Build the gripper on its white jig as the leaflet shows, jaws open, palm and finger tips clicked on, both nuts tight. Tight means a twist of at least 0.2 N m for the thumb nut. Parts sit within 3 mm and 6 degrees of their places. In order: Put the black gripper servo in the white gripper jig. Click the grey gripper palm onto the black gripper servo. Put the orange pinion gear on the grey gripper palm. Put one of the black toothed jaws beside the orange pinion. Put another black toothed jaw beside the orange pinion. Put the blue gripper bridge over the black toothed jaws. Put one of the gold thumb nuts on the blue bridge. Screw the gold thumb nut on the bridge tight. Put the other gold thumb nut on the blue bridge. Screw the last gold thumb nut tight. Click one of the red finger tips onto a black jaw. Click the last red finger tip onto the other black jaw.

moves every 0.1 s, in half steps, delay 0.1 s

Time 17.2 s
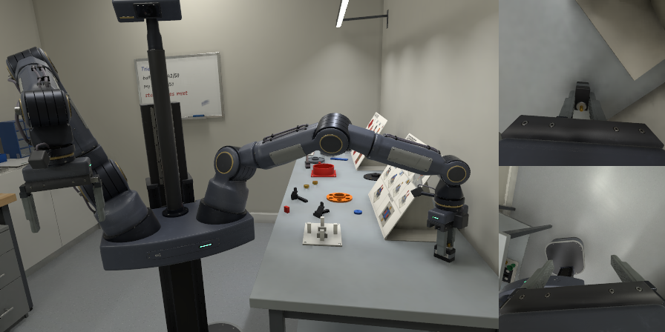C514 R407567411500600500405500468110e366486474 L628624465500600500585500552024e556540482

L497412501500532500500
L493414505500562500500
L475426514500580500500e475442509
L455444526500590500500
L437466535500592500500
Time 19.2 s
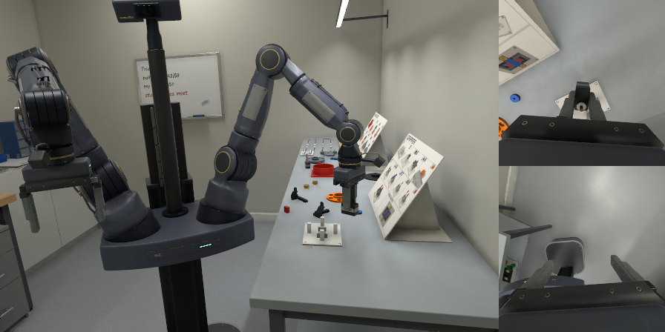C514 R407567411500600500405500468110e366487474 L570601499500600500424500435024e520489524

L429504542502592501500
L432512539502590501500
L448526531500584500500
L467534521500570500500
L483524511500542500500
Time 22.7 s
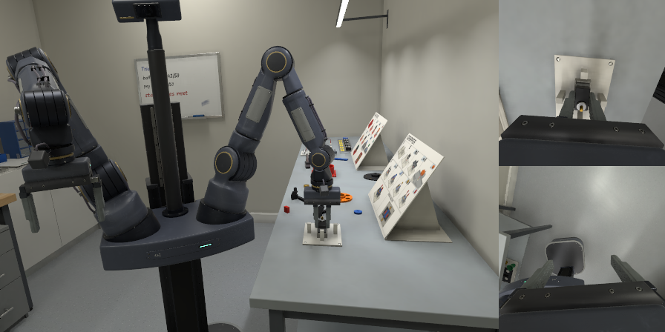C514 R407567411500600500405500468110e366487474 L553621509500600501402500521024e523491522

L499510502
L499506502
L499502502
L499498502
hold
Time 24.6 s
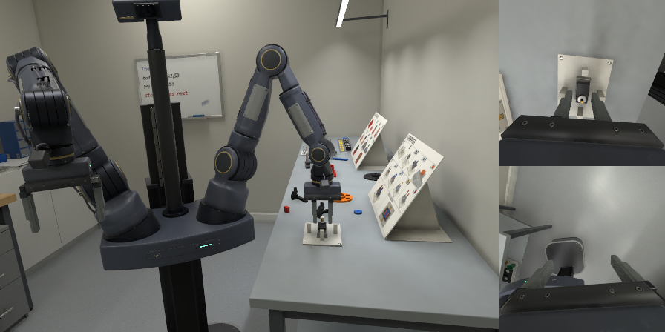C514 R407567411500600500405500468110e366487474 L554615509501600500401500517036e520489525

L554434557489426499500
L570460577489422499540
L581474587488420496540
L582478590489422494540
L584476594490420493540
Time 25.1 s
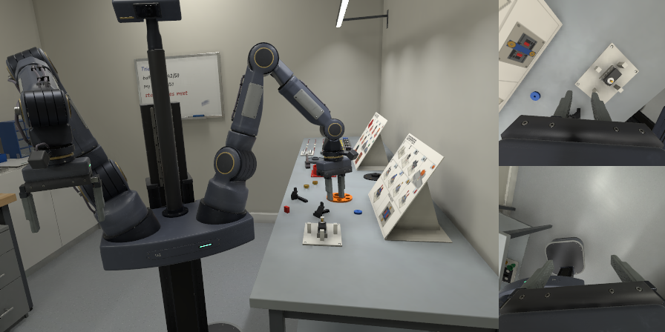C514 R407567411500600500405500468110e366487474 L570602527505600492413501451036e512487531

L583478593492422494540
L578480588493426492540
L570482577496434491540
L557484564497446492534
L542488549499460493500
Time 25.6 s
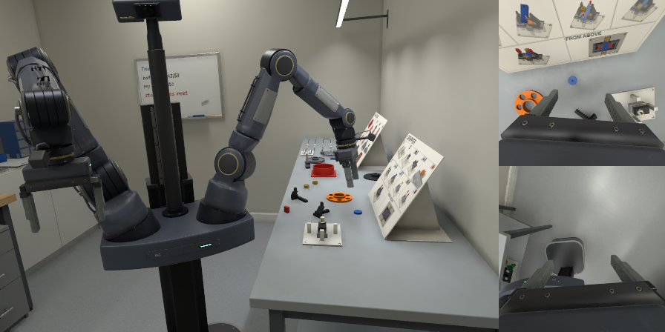C514 R407567411500600500405500468110e366487474 L589597547516598492456500410090e524491526

L522492527500478496500
L506496510
hold
hold
hold
hold
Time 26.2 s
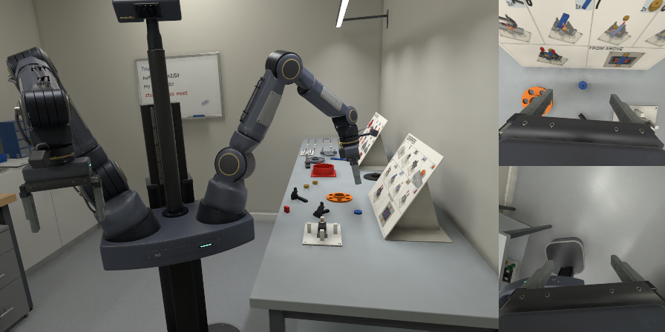C514 R407567411500600500405500468110e366487474 L595595554520598495474500403110e528493525

B498502501
B491506504
B480513509
B469520513
B460527517
B454531520
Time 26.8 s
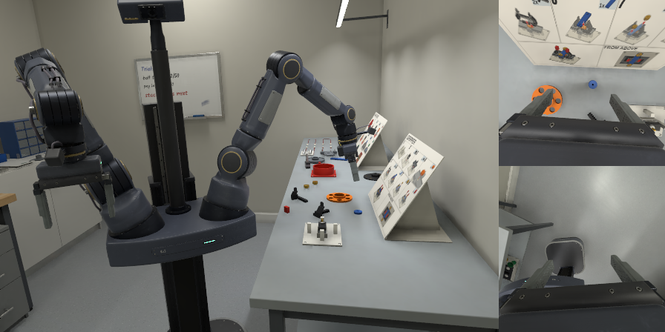C514 R411567419500600501406500466110e369487482 L596595566521598496476501403110e530493536

B448534523
B446535524
B444536524
B447535523
B451533522
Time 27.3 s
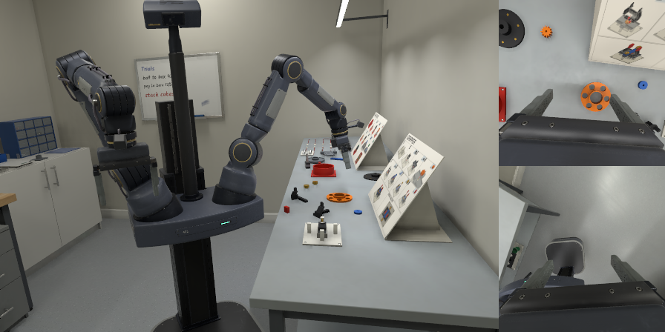C514 R427567450500600500409500458110e380487508 L600595611521598497484500401110e535493575

B455530520
B464524516
B474517511
B484510507
B493505503
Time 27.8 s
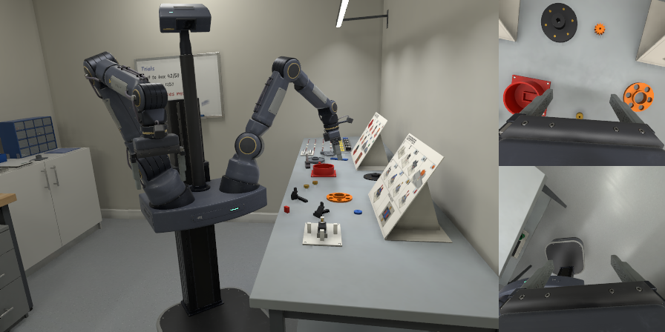C514 R438566475500600500412500452110e387487529 L599595647521598498490500400110e537493606

B494506503
B486513507
B476522511
B467530515
B460536519
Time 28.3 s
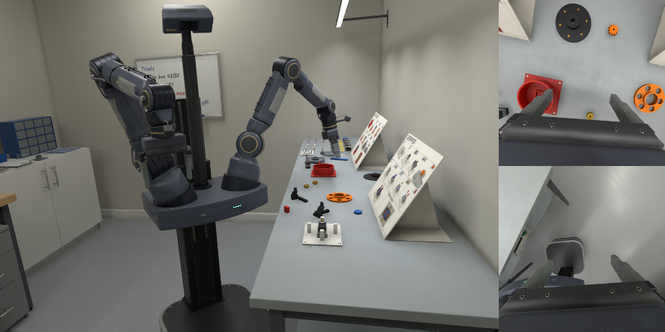C514 R442567482500600501413500450110e390487537 L600595658521598499493501400110e539493617

B455540521
B453543522
B451544523
B452543523
B454541522
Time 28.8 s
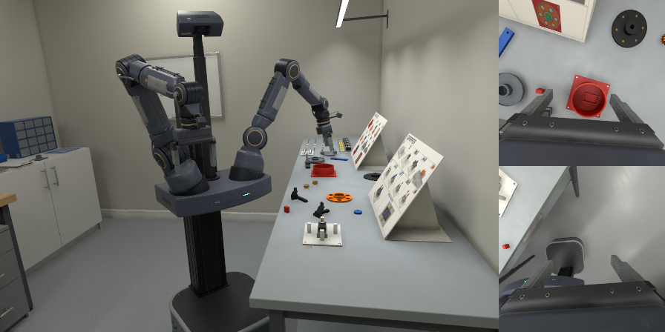C514 R457567514500600500417500444110e400487564 L600595701521598500500500400110e543493655

B458537520
B465532517
B474524513
B482516509
B491508504
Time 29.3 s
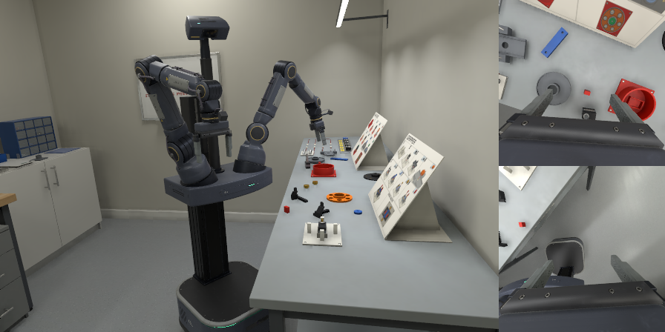C514 R468566542500600500421500438110e408487587 L598595738521598501507500400110e544493688

hold
hold
hold
hold
hold
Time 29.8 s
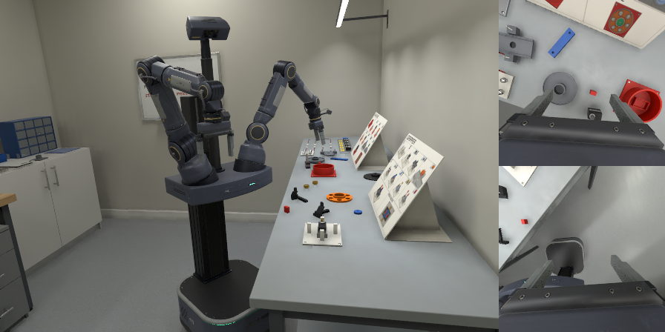C514 R468567544500600500422500438110e409487590 L598595741521598502508500400110e544493692

hold
hold
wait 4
R471486503 L507484517501484498500
R440472507 L515472540501466494500
R407456510 L527476573502450492500
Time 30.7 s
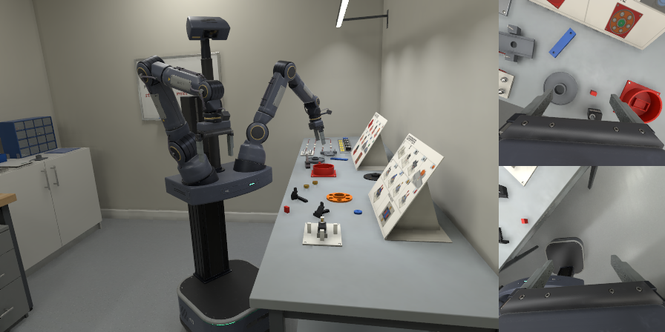C514 R467566544500600500422500438110e407487591 L598594743521598503512501401110e544493692

R392450513 L539492599503440490500
R389446514 L547502613505432491500
R393450514 L547506617507430490500
R409456509 L548508620507428490500
R433468508 L545510621509428491500
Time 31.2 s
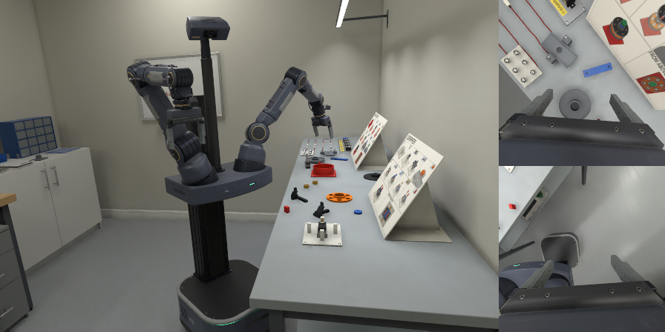C514 R441553548501600500422500438110e391490608 L609592767522596518562501421110e560504695

R462482503 L545518618511428492500
R484494501 L543528613512428495500
L532550586512434495500
L519570559511440497500
L507570531509452496500
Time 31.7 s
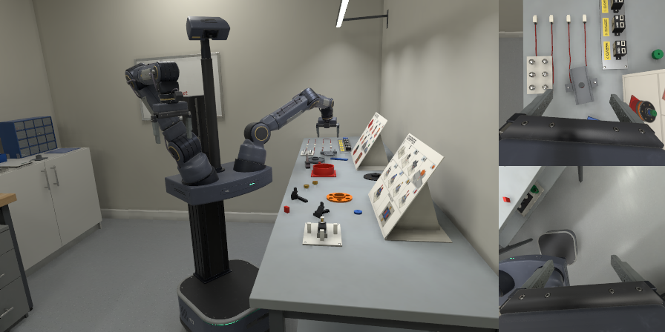C514 R432549549500600500422500438110e388491613 L620599796509593537597501474110e576533707

L499556511508464497500
L497530501505482498500
hold
R498500499 L497498501500500500500
L498498499
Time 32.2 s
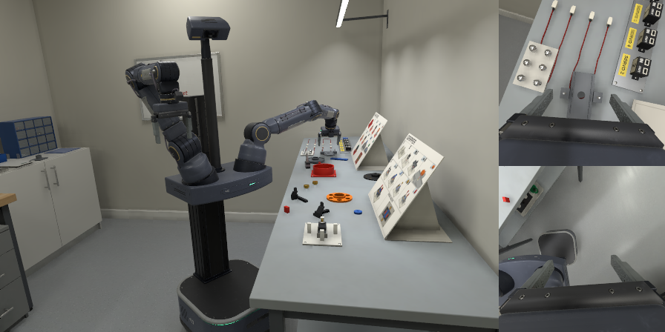C514 R432549549500600500422500438110e388491613 L621612800500590543600500501110e580546709

hold
L498502499
L499520502500504500500
L501542503500508500500
L499552502
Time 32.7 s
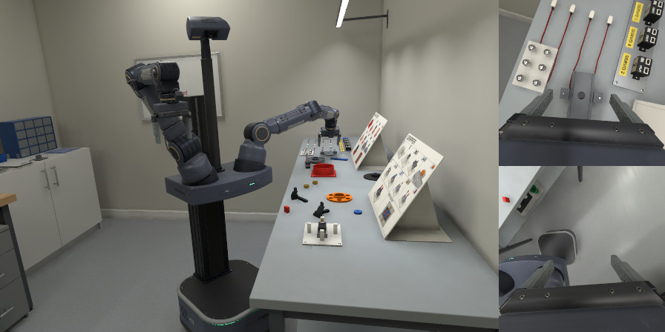C514 R432549549500600500422500438110e388491613 L621613800500590543600500500110e580547710

L497550501
L497540501
L498530499500502500500
L498516499
hold
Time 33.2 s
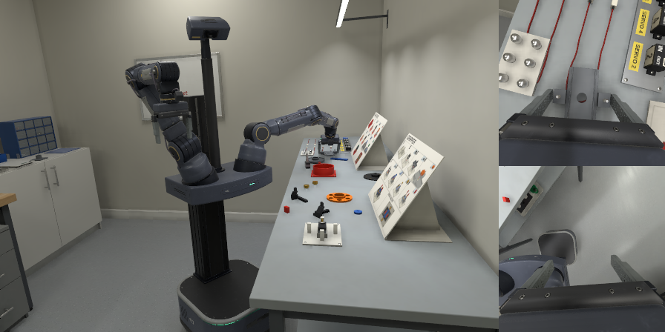C514 R432549549500600500422500438110e388491613 L621625800501591542600501497110e580553711

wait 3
L498498499500500500460
L498498499500500500460
L498498499501500498460
hold
L499496497498500499460
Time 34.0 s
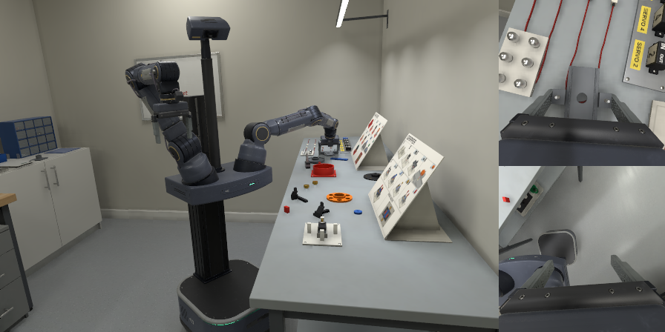C514 R432549549500600500422500438110e388491613 L621626800502590543600500496104e581553711

L498496499500500500490
L497496501500500500490
L498498499500500500490
Le504508497
hold
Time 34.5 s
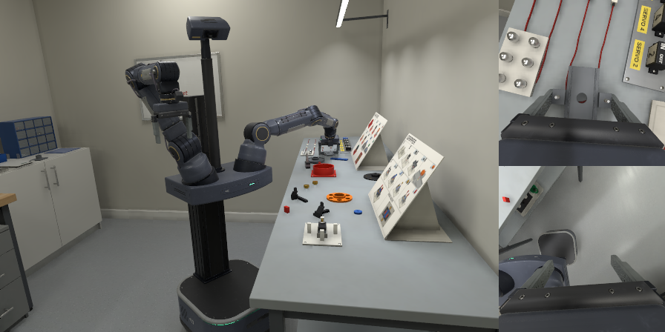C514 R432549549500600500422500438110e388491613 L621626800502591542600500496103e580553711

hold
hold
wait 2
L498470499
L498442499
L496410498
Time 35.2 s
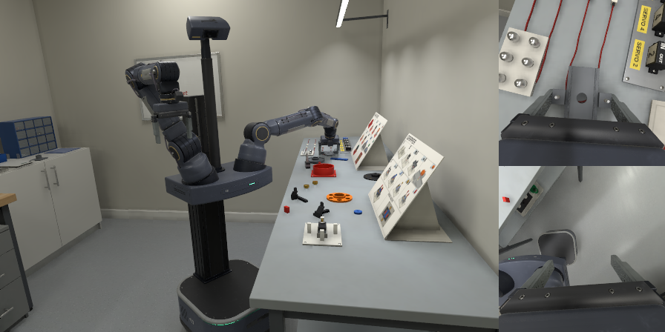C514 R432549549500600500422500438110e388491613 L621625800501591542600500496103e581553710

L489400494
L472406481
L453428469
L446462465
L450486470
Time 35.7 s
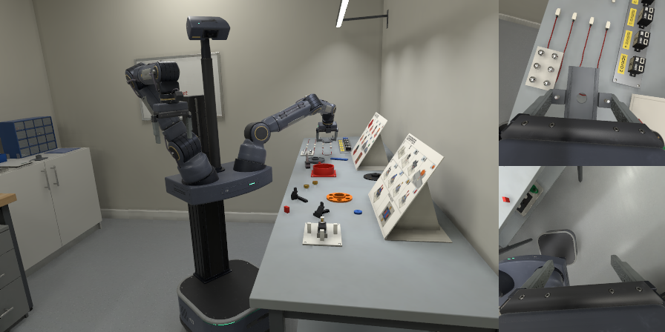C514 R432549549500600500422500438110e388491613 L616603797502591542600500496103e579535704

L469498482
L489498492
hold
hold
hold
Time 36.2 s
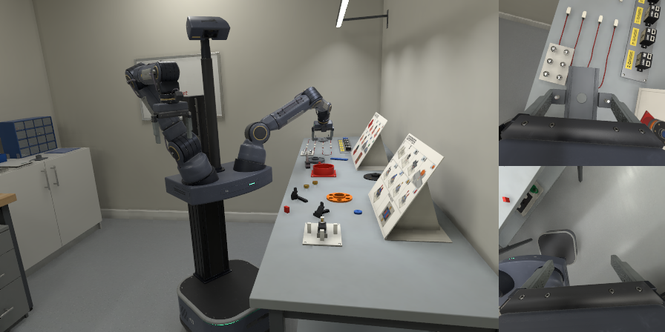C514 R432549549500600500422500438110e388491613 L609601793501591542600500496103e577529699

B501495503
B504487507
B508477512
B511467517
B514459521
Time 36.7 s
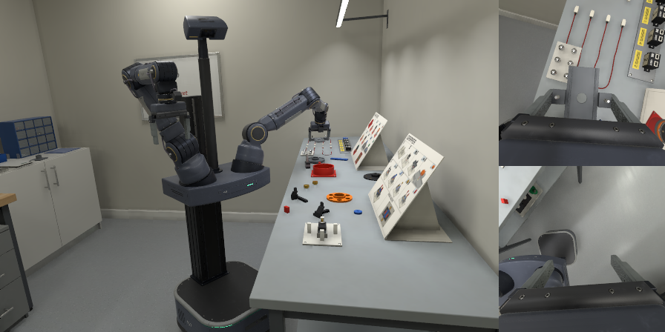C514 R431549543500600500423500436110e386491608 L602601791500591542600500499103e573528696

B516452525
B519445529
B521440532
B522437533
B523433535
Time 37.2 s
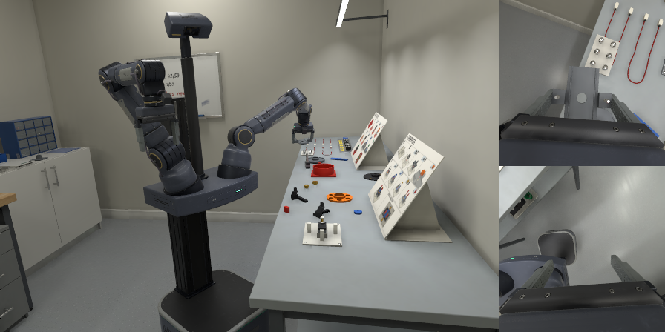C514 R427549515500600500430500428110e376491578 L573601780496591542600500509103e555528684

B523433535
B524433536
B523435535
B521440531
B519445529
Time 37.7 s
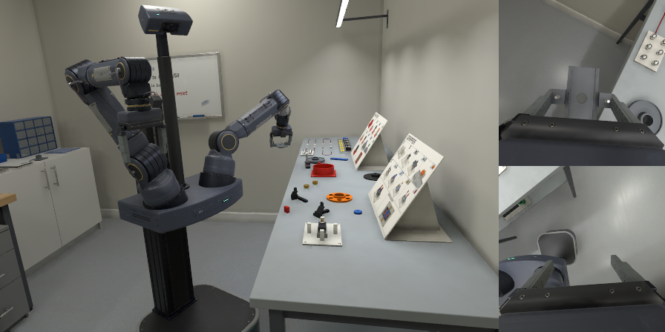C514 R427549480500600500440500420110e368491536 L537601761491591541598500521103e532529664

B517451526
B514458522
B511465518
B508475513
B505485508
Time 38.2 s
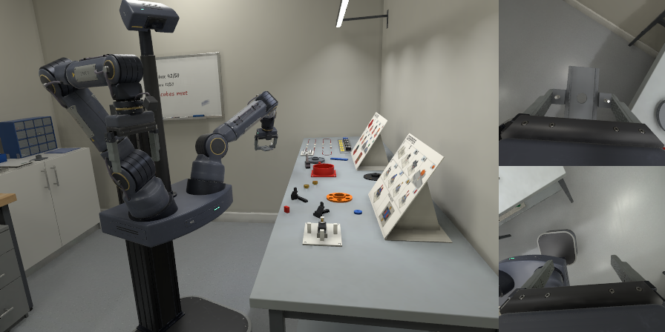C514 R428549458500600500447500415110e366491506 L515601747488591541596500529103e517529649

hold
hold
hold
hold
hold
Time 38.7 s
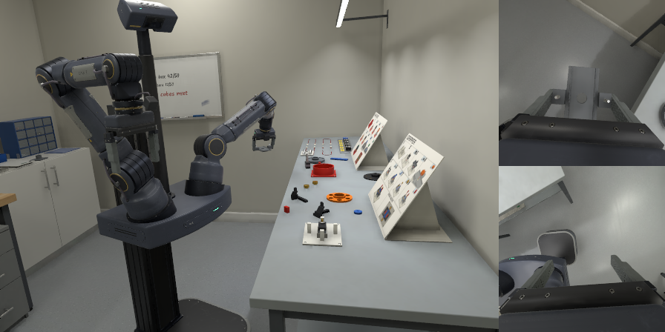C514 R429549456500600500448500415110e366491502 L513601746487591540595500530103e515529646

hold
Le487486504
Le474474511
Le467468512
Le466472514
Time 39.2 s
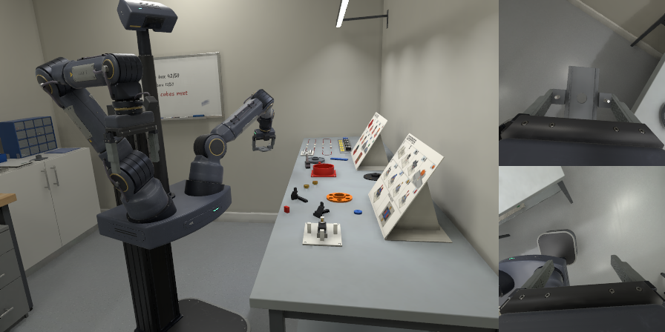C514 R429549456500600500448500415110e366491502 L513601746487591540595500530103e512526647

Le468476515
Le468478513
Le468480515
Le468484515
Le468484515
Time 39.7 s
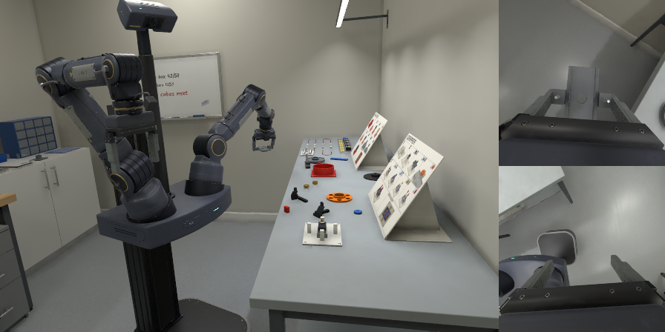C514 R429549456500600500448500415110e366491502 L513601746487591540595500530103e504520651

Le470488514
hold
hold
hold
hold
L504498466500502500500
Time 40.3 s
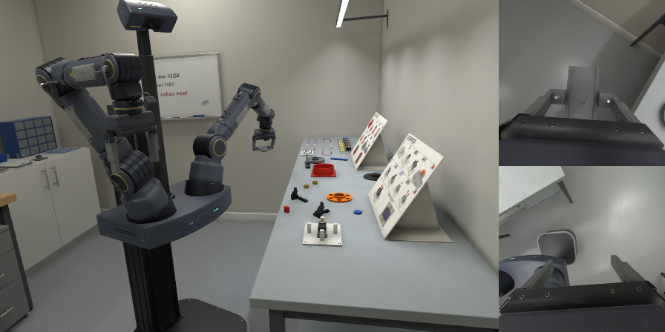C514 R429549456500600500448500415110e366491502 L513601746487591540595500530103e498517653

L512498430500504500500
L519496395500506500500
L521498378500508500500
L523500370500508500500
L524500364500508500500
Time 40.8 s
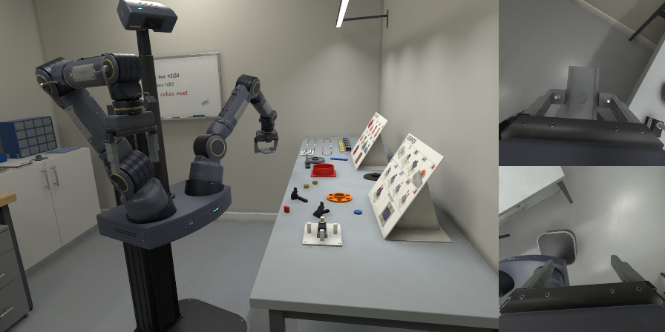C514 R429549456500600500448500415110e366491502 L516601727489590541597500526103e498506641

L523500365499508502500
L521500369499508502500e465458450
L523500370498508499500
L524500368498508499500
L524500368499508502500
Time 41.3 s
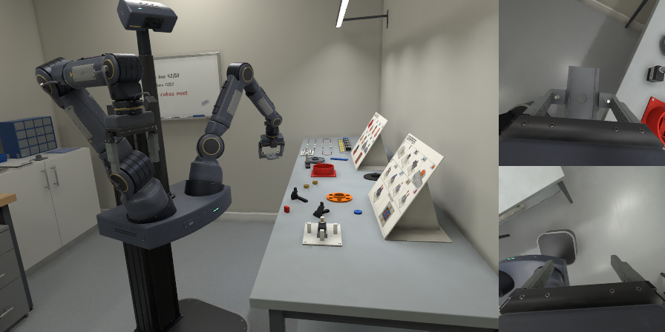C514 R429549456500600500448500415110e366491502 L522602695492590542598500519103e490493626

L525500366499508502500
L524500368500508500500
L523500370500508500500
L523500370500508500500
L524502368500508500500
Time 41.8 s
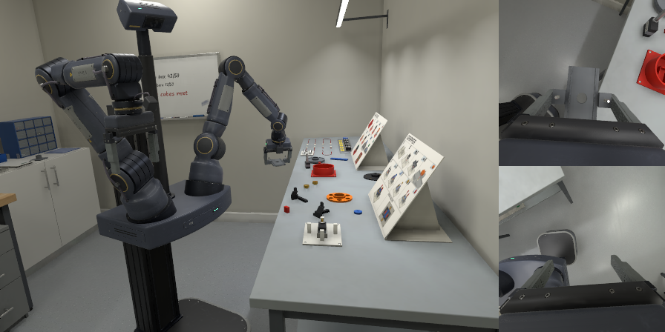C514 R429549456500600500448500415110e366491502 L529602656496590543599500511103e482489620

L523502365500508500500
L524500368499508502500
L524500368497508501500
L525500371498508499500
L525502366498508499500
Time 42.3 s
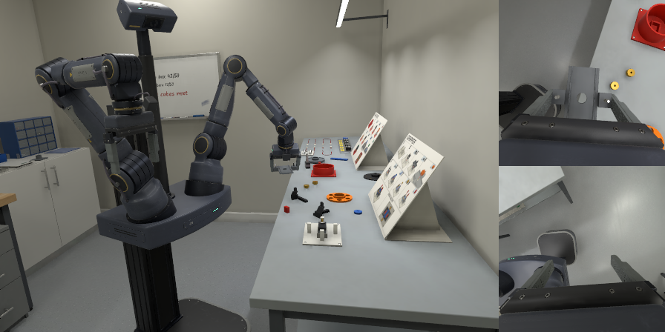C514 R429549456500600500448500415110e366491502 L535602621499590543600500503103e488489612

L525502366500508500500
L523500365500508500500
L524500368500508500500
L523500370498510499500
L524500368497510501500
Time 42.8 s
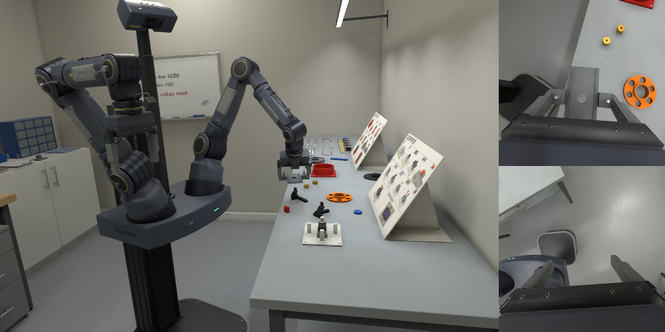C514 R429549456500600500448500415110e366491502 L541602586502590543600500496103e498493595

L523500370500508500500e532534426
L523500370500508500500
L522502372498508499500
L523500370498510499500
L524500372500510500500
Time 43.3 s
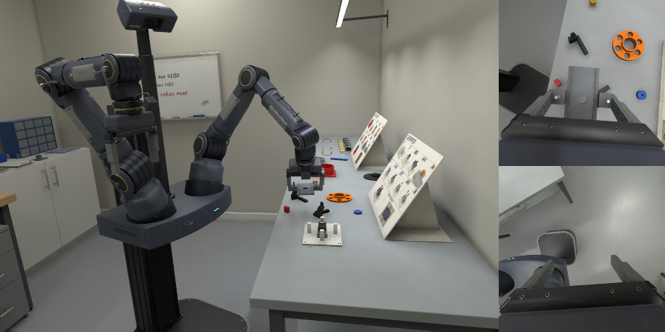C514 R429549456500600500448500415110e366491502 L547603551505590543599500488103e505502574

L525500369500508500500
L523504379498508499500
L519510395498508499500
L514520426499506497500
L510528455499504497500
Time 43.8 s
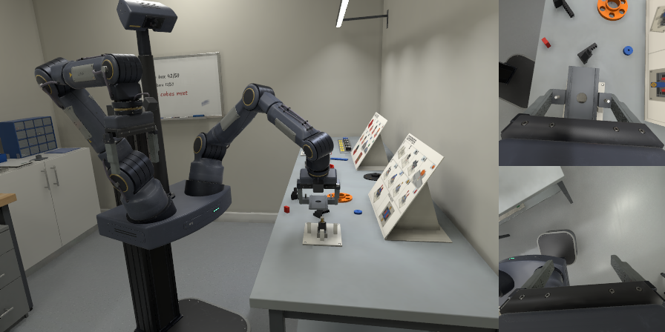C514 R429549456500600500448500415110e366491502 L553604518508590542598501481103e508519552

L505520482
hold
hold
hold
hold
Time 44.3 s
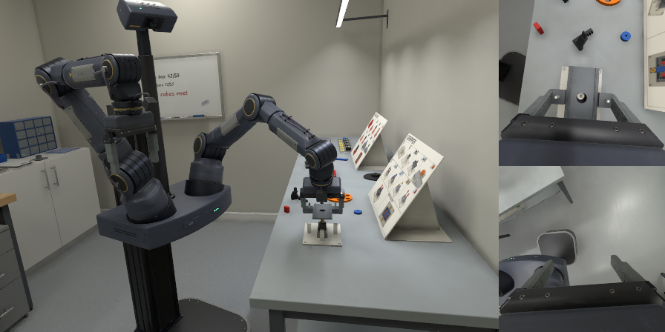C514 R429549456500600500448500415110e365491502 L554608512509590542598499479103e508525547

hold
hold
L500498504
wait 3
L498518504
L498536504499500502500
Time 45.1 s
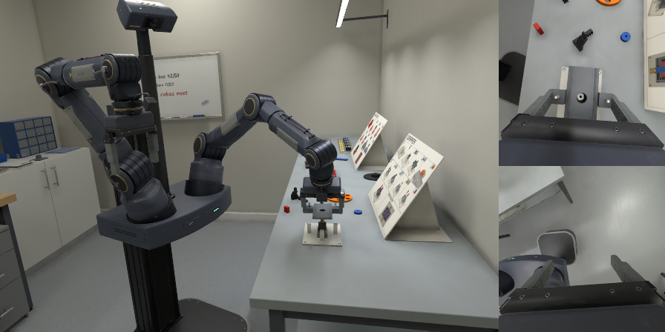C514 R429549456500600500448500415110e366491502 L554608512509590542598499479103e508525548

L498532504
L498516504
L498506504
L499502502
hold
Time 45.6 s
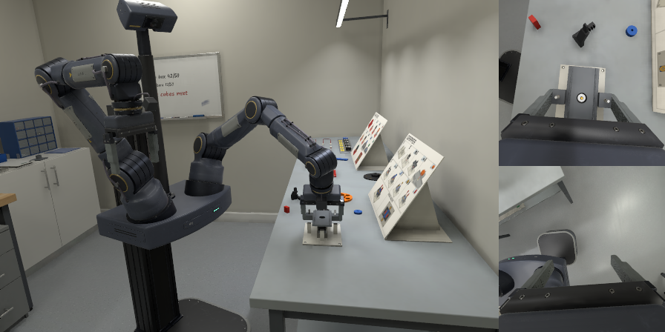C514 R429549456500600500448500415110e366491502 L554614512509591542598500479103e509527547

hold
hold
L499500502
L497502501
L497504501501498498500
L499506502
